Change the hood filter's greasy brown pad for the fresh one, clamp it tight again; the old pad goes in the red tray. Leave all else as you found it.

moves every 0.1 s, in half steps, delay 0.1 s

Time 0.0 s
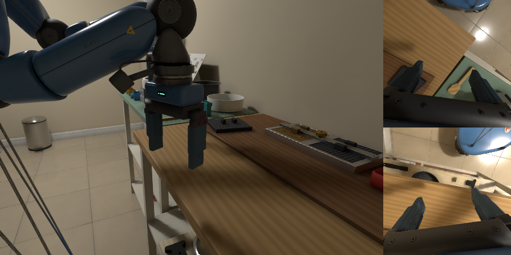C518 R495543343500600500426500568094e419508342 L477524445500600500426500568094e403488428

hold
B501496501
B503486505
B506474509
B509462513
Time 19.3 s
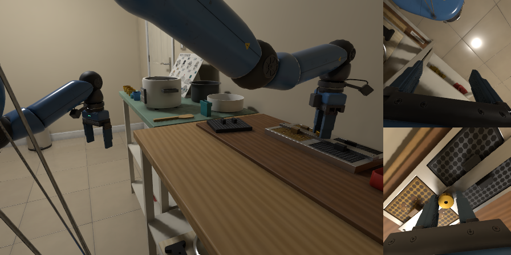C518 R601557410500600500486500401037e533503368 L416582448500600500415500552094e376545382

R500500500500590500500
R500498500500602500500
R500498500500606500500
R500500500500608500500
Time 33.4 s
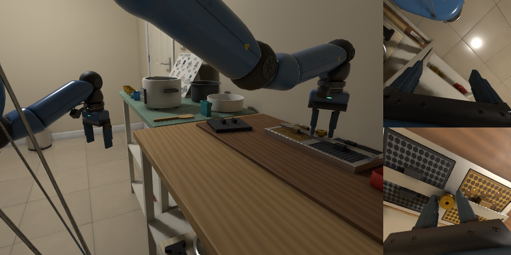C518 R601557410500600500419500558037e533504368 L416582448500600500415500552094e376545382

R500500500500608500500
R500500500502608501500
R500500500502610501500
R501500498500610500500
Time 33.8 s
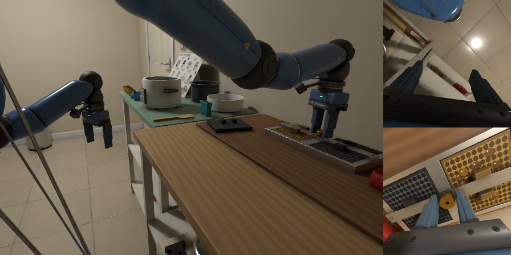C518 R601557410500600500488500599037e533503368 L416582448500600500415500552094e376545382

R500498500500608500500
R498498499500608500500
R498498499500608500500
R500500500500608500500
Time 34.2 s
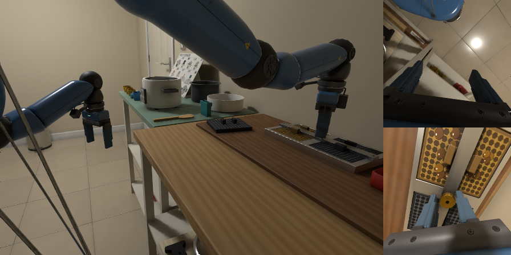C518 R601557410500600500566500575037e533503368 L416582448500600500415500552094e376545382

R500500500500608500500
R500500500500608500500
R500500500500606500500
R500498500500596500500
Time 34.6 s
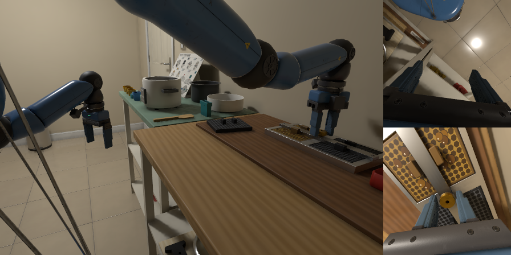C518 R601557410500600500600500502037e533503368 L416582448500600500415500552094e376545382

R500498500500580500481
R500500500501546498500
R500500500501516498500
hold
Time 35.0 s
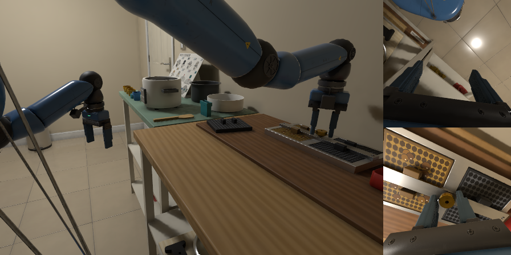C518 R601557410500600500585500447037e533503368 L416582448500600500415500552094e376545382

hold
hold
hold
hold
R500498500500464500500
